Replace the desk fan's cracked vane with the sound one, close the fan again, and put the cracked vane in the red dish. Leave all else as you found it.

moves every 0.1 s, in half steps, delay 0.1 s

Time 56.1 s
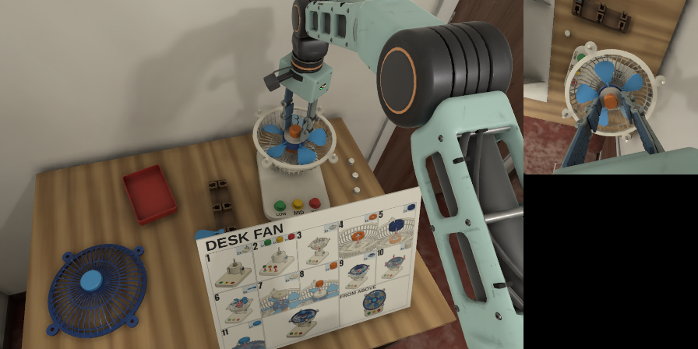C554 R529659404500600500445500584044e545557324

R500500500500608500500
R500500500500608500500e474504495
R500500500500606500500
R500500500500608498500
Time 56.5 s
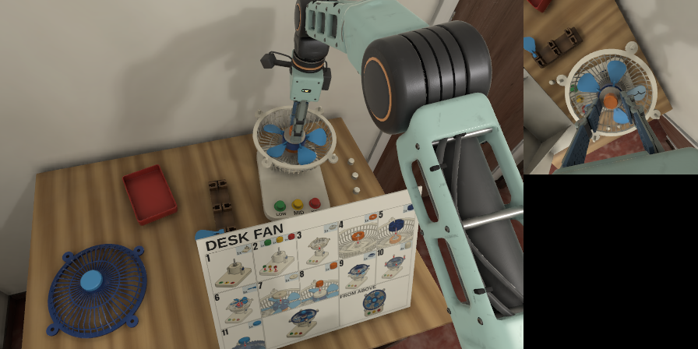C554 R529659404499600500523500597044e540557323

R500500500500610498500
R500500500500608500500
R500500500500608500500
R500500500500610500500
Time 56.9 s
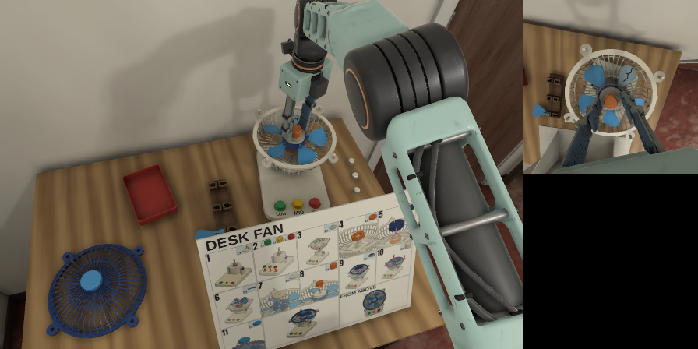C554 R529659404499600500588501547044e536558322

R500500500500608498500
R500500498500610498500e474510493
R500500500500608500500
R500500500500608500500
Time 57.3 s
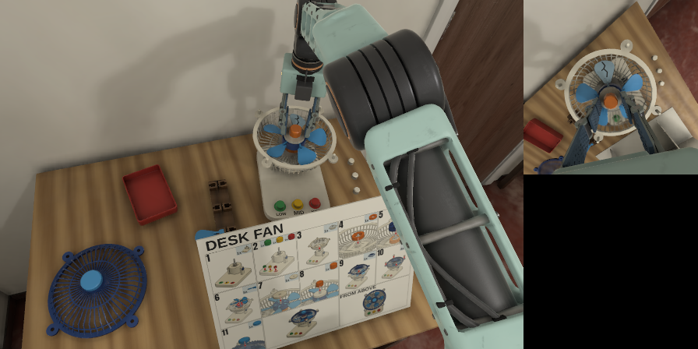C554 R529659404500600500594500467044e531560321

R500500500500608500500
R500500500500610500500
R500500500500608498500e476516495
R500500500500608498500
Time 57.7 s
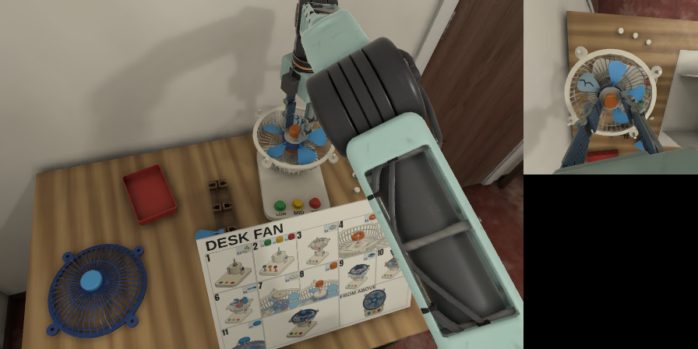C554 R529659404500600500530500405044e527562320

R500500500500610500500
R502500500502608500500
R500500500502610498500
R498500500500608498500
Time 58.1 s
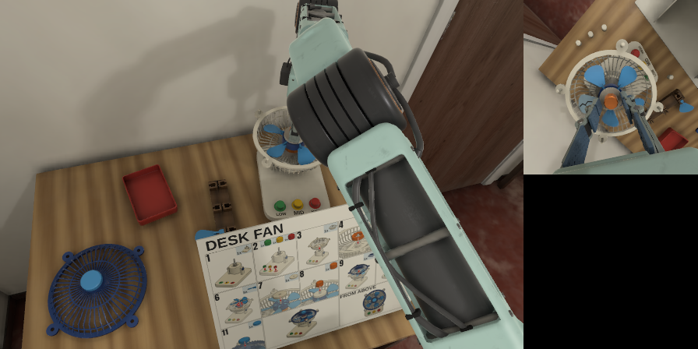C554 R529659404500600501459501409044e524565319

R500500502500608500500
R502500500500610500500e486518498
R500500500500604500500
R498500500500594500500
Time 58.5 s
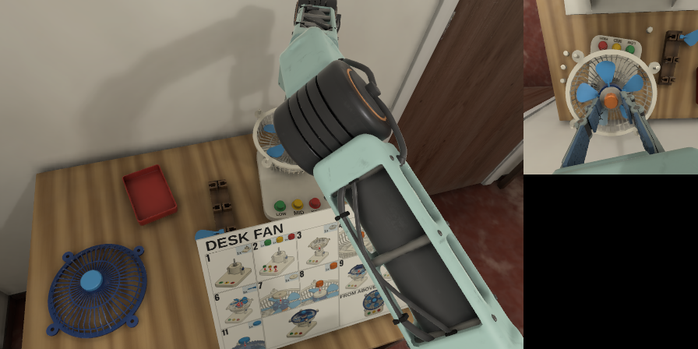C554 R529659404500600500405500468044e521568319

R500500500500576500500
R500500500500544500500
R500500500500516498460
R500500500500502500460
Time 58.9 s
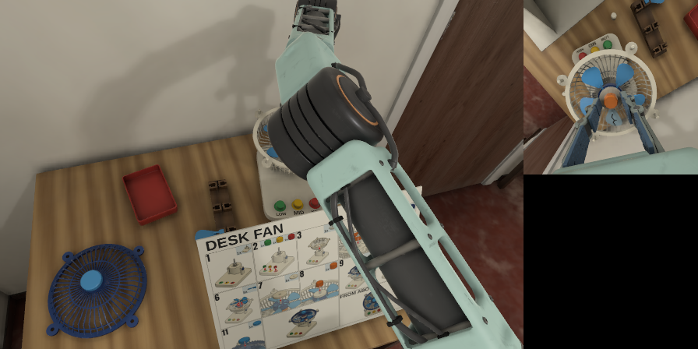C554 R529659404501600500400501505041e520569319

R500500500500498500460
R502500500500498500463
hold
hold
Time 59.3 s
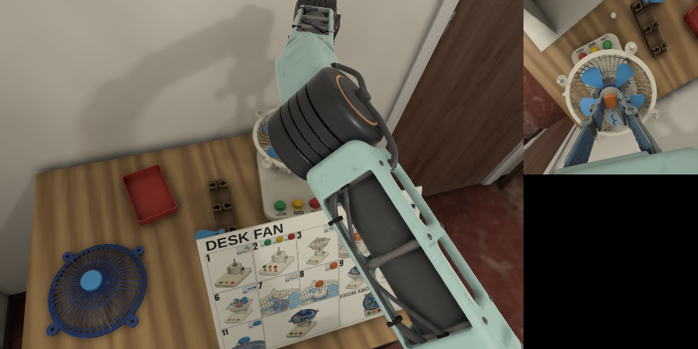C554 R529659404500600500400500504028e520569319

R500500500500494500500
R500500500500468500500
R500500500500438500500
R500500500500412500500e504492500
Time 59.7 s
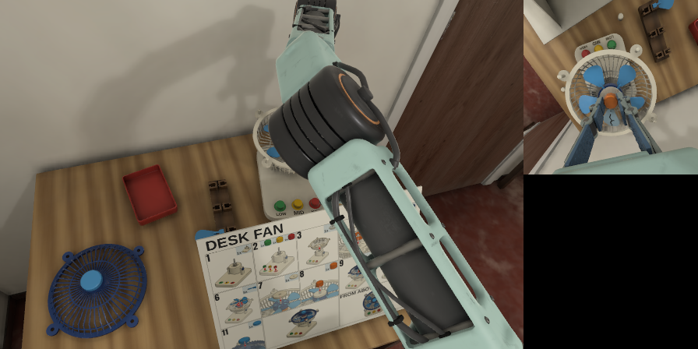C554 R529659404500600500402500480028e521568319

R500500500500398500500
R500500500500394500500
R500500500500392500500
R500500500500390500500
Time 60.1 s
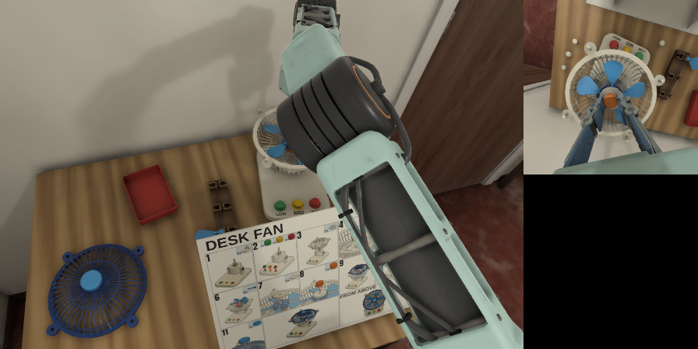C554 R529659404501600501446501416028e523565319

R500502500498390502500e514490500
R500502500498392502500
R500502500498390500500
R500502500498390500500
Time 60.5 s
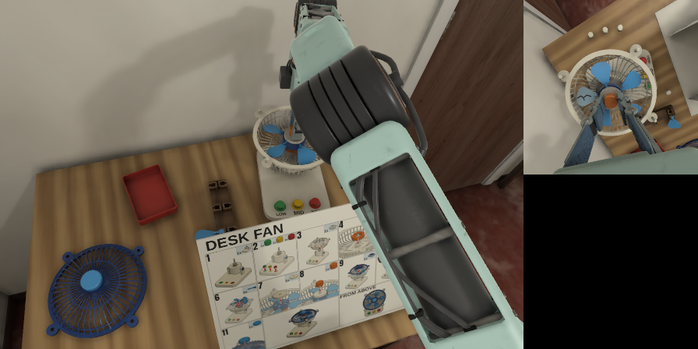C554 R529659404500600501526501404028e526562319

R500502500498392502500
R500502500498392502500
R500502500498390500500e516496505
R500502500498390500500
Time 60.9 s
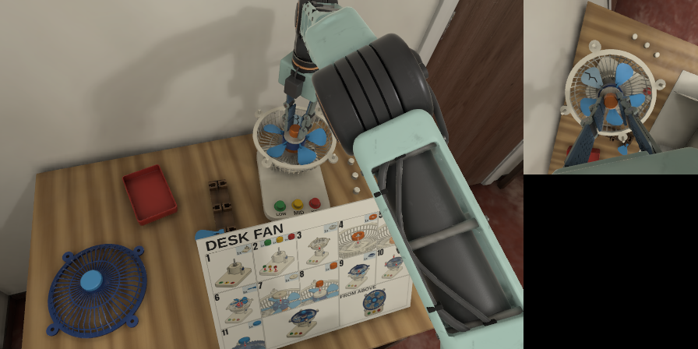C554 R529659404500600501589501454028e531560320

R500502500498392500500
R500502500498390500500
R500502500500392500500
R500502500500390502500
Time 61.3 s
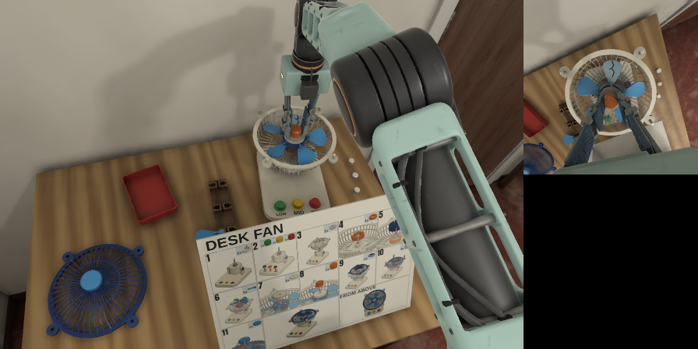C554 R529658404500600500590500544028e535558321

R500502500498390502500e516498505
R500502500498392500500
R500502500498392500500
R500504500498390502500
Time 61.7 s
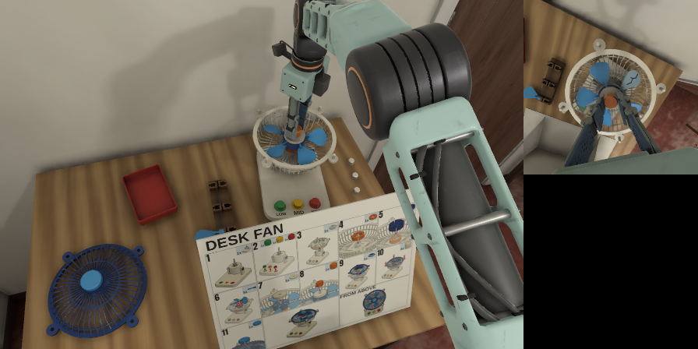C554 R529658404500600500538500592028e539557322

R500504500498390502500
R500504500498390502500
R500504500498392502500
R500504500498392502500
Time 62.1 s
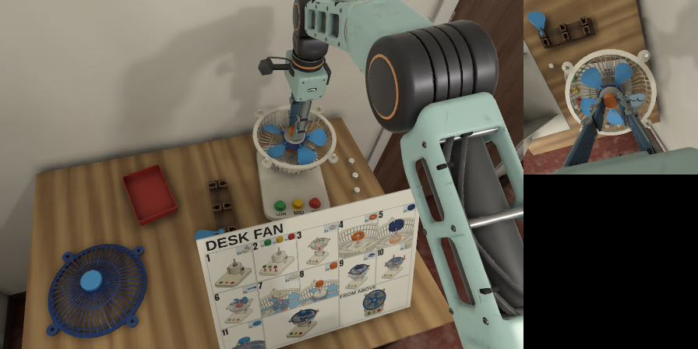C554 R529658404500600500458500591028e544556324

R500504500498390500500
R500504500498392500500
R500504500498394500500e516504505
R500504500498406500500
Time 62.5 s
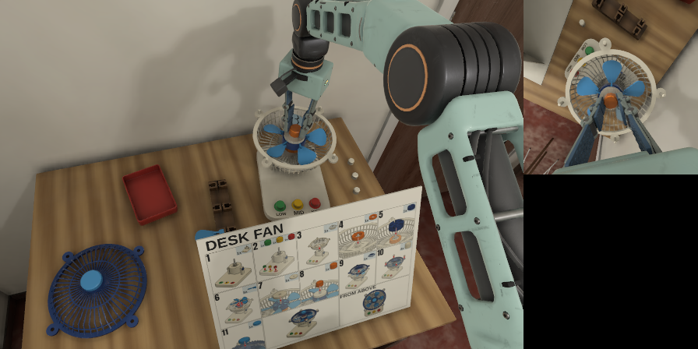C554 R529658404500600500405500531028e549556325

R500504500498422500500
R500504500498454500500
hold
R500504500500498500500
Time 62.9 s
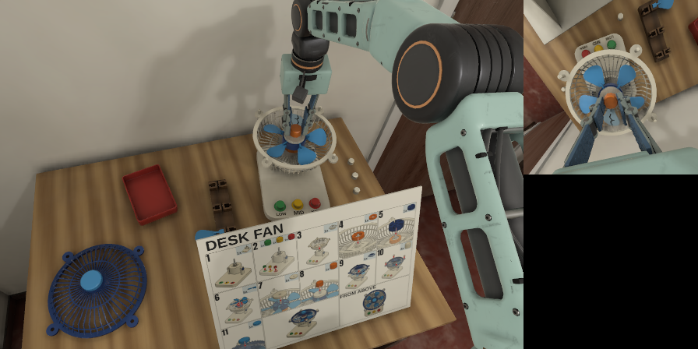C554 R529658404500600500400500493028e551557325

hold
hold
R500504500500502500516
hold
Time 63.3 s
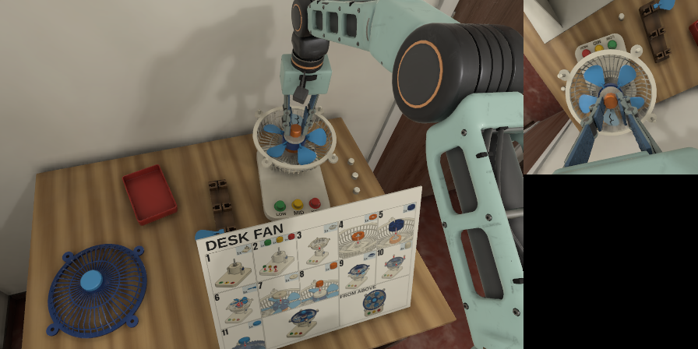C554 R529658404500600500400500493030e551556325

hold
hold
R500500500500506500500
R500500500500532500500
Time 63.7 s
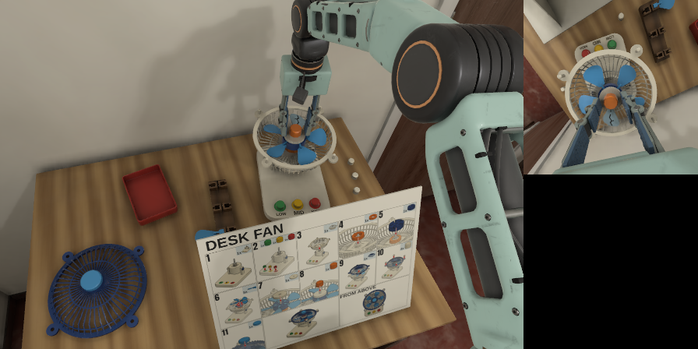C554 R529659404500600500400500495044e551557325

R500500500500564500500
R500500500500588500500
R500500500500602500500
R500500500500608498500
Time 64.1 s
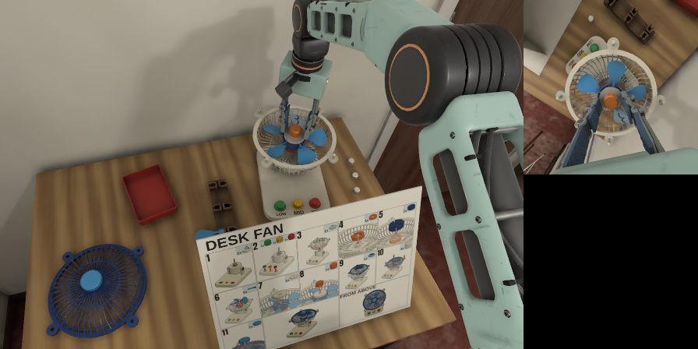C554 R529659404500600500416500554044e548557325

R500498500500608498500
R500500500500608500500e472502493
R500500500500610500500
R498500500500608498500
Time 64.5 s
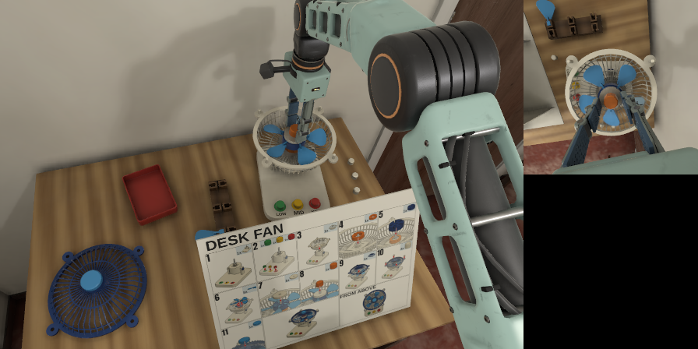C554 R529659404500600499483501599044e542557323

R500500500500608498500
R500500500500608500500
R500500500500608500500
R500498500500610500500
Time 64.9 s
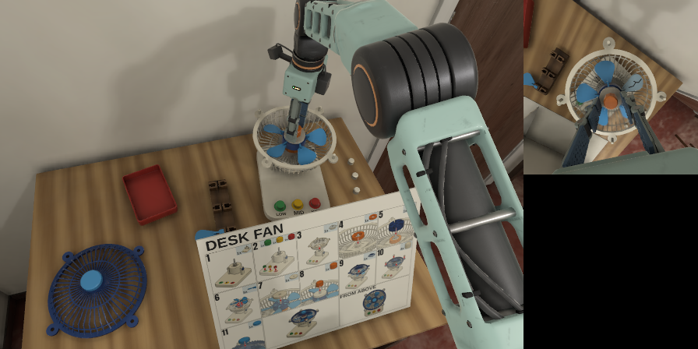C554 R529659404499600499560501580044e538558322

R500498500500610498500
R500500500500610498500
R500502500500610500500e474508493
R500500500500608500500
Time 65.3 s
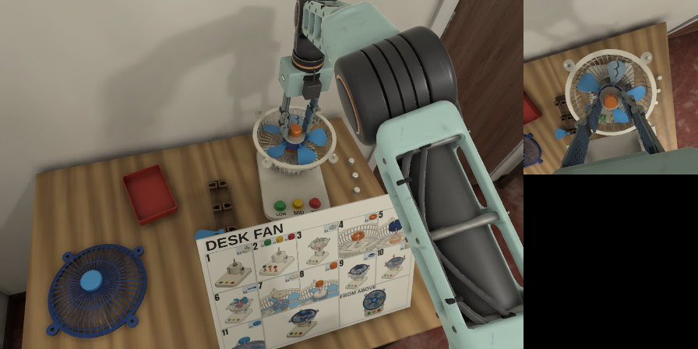C554 R529659404499600500600501509044e533559321

R500500500500610498500
R500500500500608498500
R500500500500608500500
R502500500502608500500
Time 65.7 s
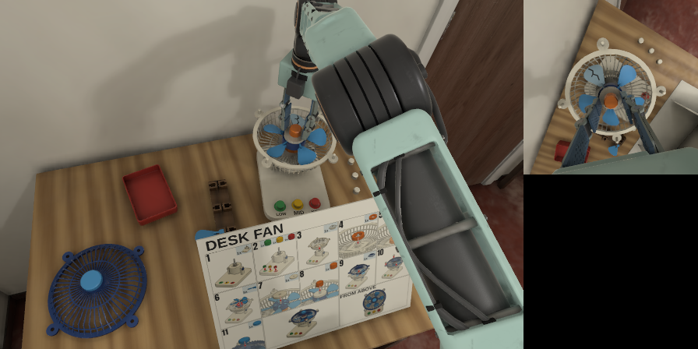C554 R529658404500600500573500431044e529561320

R500500500502606498500
R500500500500606498500
R500500500500608500500e480518497
R502500500500608500500
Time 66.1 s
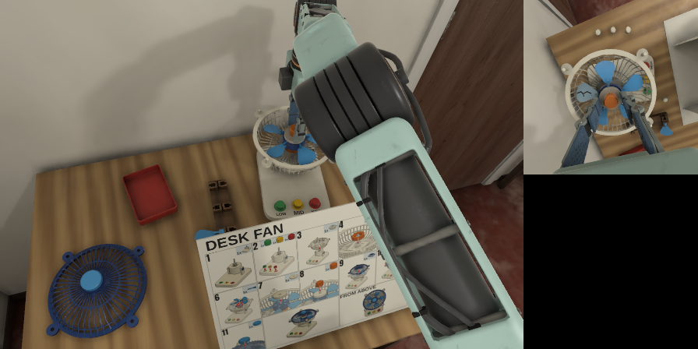C554 R529658404500600500500500400044e525564319

R500500500500610500500
R500500500500610500500
R500500500500608500500
R498500500500608498500
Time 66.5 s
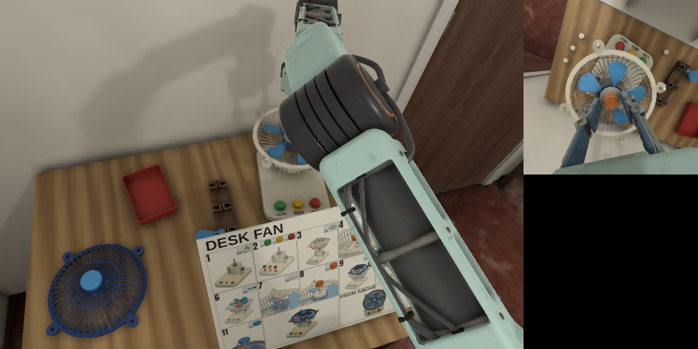C554 R529658404500600500419500441044e523566319

R500500500500606498500
R500500500500594500500e486516498
R500500500500578500500
R500500500500544500500
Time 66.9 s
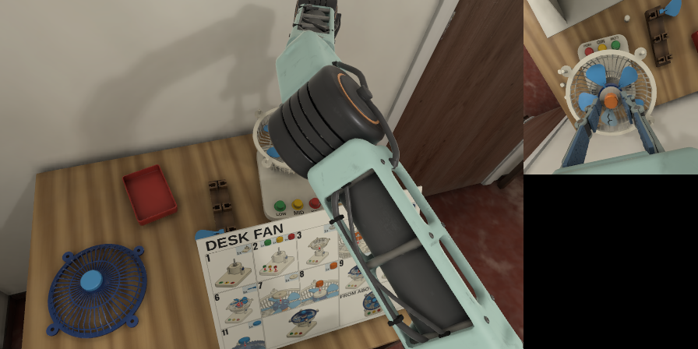C554 R529658404500600500400500498044e520570319

R500500500500514500460
R500500500500502500460
R500500500500498500460
hold
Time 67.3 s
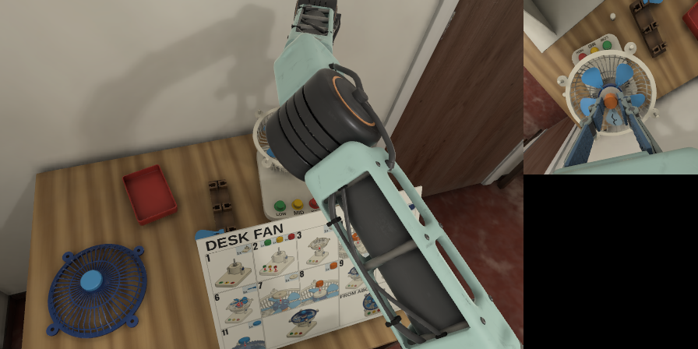C554 R529658404500600500400500504028e520570319

hold
hold
R500500500500496500500
R500500500500468500500
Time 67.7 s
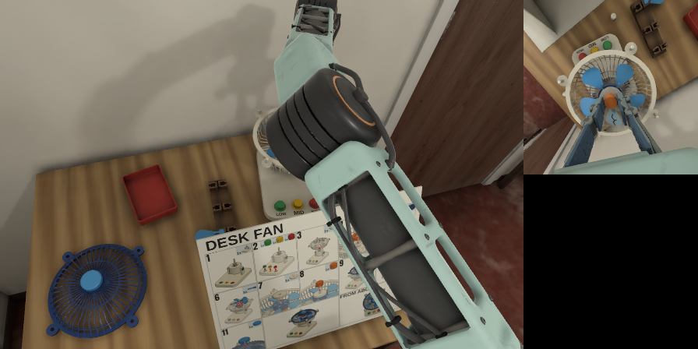C554 R529658404500600500400500503028e520570319

R500500500500436500500
R500500500500414500500
R500500500500400500500
R500500500500392500500
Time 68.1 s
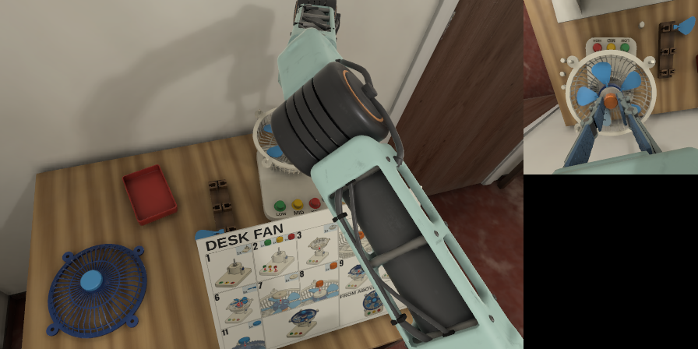C554 R529658404501600500417500444028e522567319

R500500500500392502500e510490500
R500500500500390502500
R500500500500390500500
R500500500500388500500
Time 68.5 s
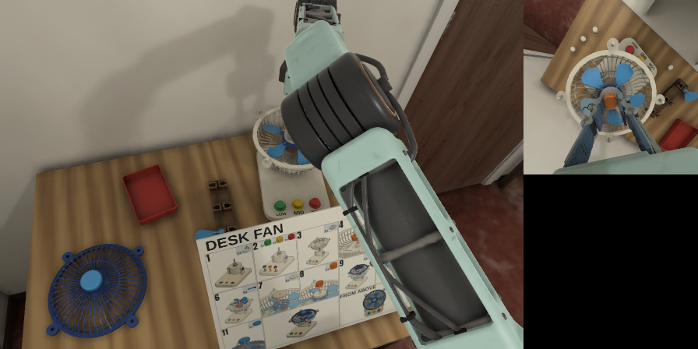C554 R529658404501600501484501401028e524564319

R500502500498390502500
R500502500498392502500
R500502500498392502500
R500502500498390500500e514494504
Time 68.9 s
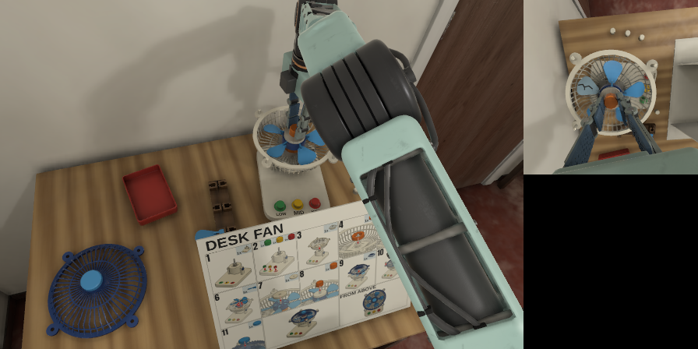C554 R529658404500600501563501422028e529561320

R500502500498392500500
R500502500498392500500
R500502500498390500500
R500502498498390500500
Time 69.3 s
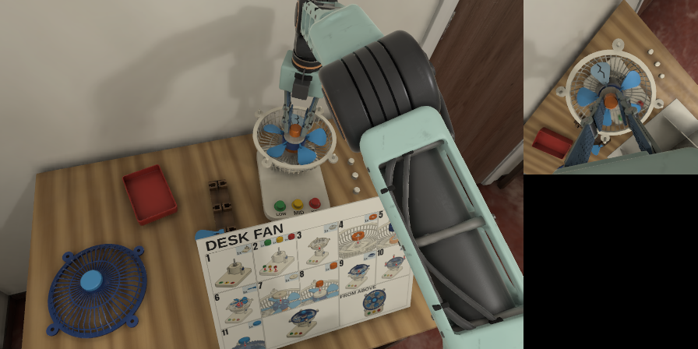C554 R529658404500600501600500494028e533559321

R500502498498392500500
R500502498498390500500
R500502498498390502500e516498505
R500502498498390502500
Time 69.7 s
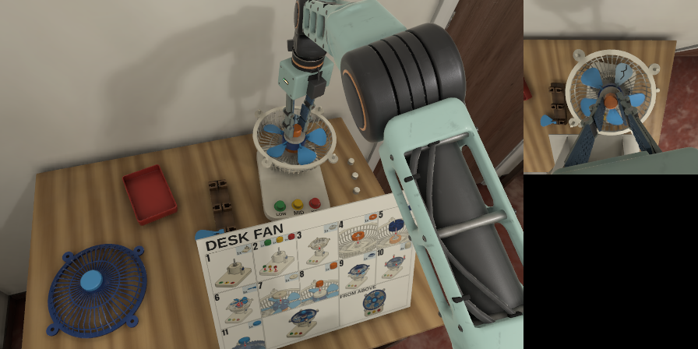C554 R529658404500600500572500569028e537557322

R500502498498392500500
R500502498498390500500
R500502500498392502500
R502502500498392502500
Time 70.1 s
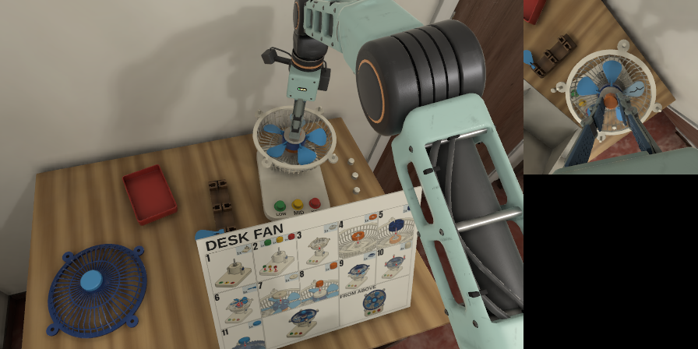C554 R529658404500600500497500600028e541556323

R502504500498392500500
R500504500498392500500
R500504500498392500500
R500504500498392500500e516504507
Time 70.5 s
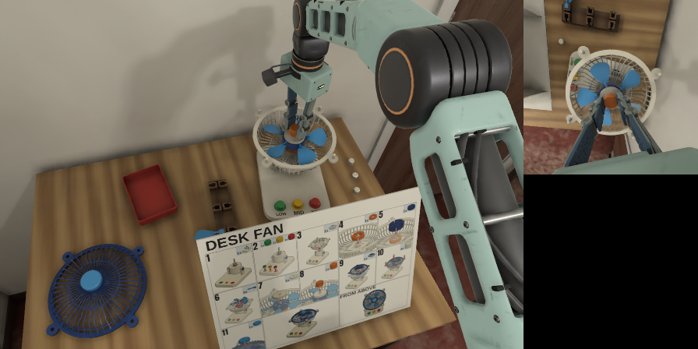C554 R529658404500600501424500565028e547556324

R500504500498394500500
R500504500498406500500
R500504500498422500500
R500504500498456500500
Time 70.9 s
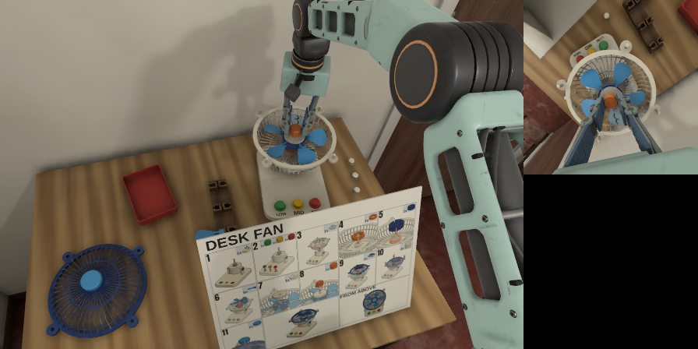C554 R529658404500600500400500501028e550556325

R500504500498484500500
hold
hold
R500504500500502500516
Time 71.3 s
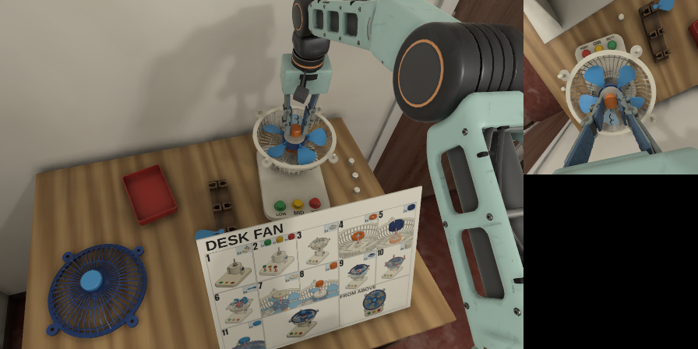C554 R529658404500600500400500493028e551556325

hold
hold
hold
R500498500500506500500
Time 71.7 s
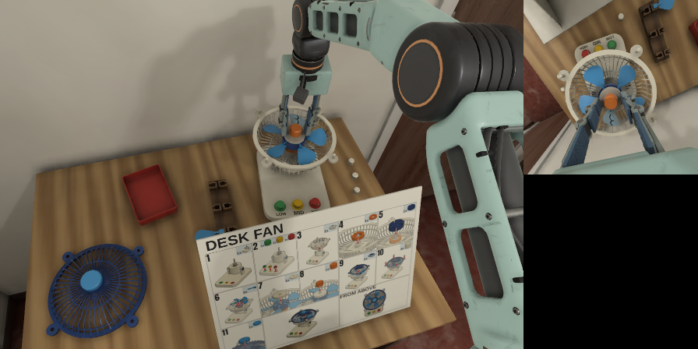C554 R529658404500600500400500494044e551556325

R500500500500532500500
R500500500500564498500
R500500500500588498500
R498500500500602500500
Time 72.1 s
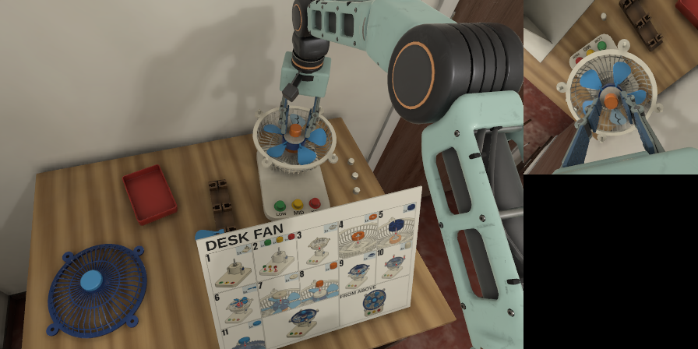C554 R529658404501600500406501535044e548556325

R500500500500608500500
R500500500500608500500e472502493
R500500500500608498500
R500498500500606498500
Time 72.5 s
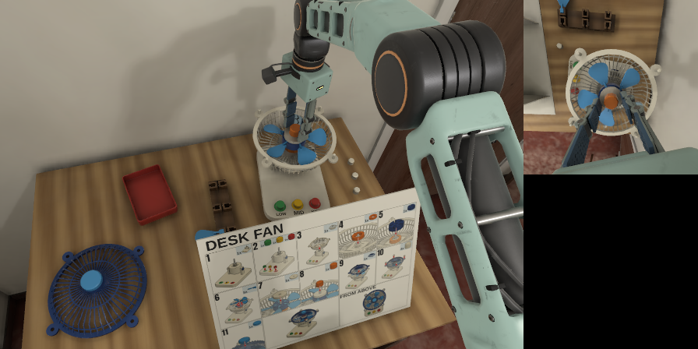C554 R529658404500600499463501593044e543557323

R500498502500608500500
R500500500500610500500
R500502500500608498500
R500500500500608498500
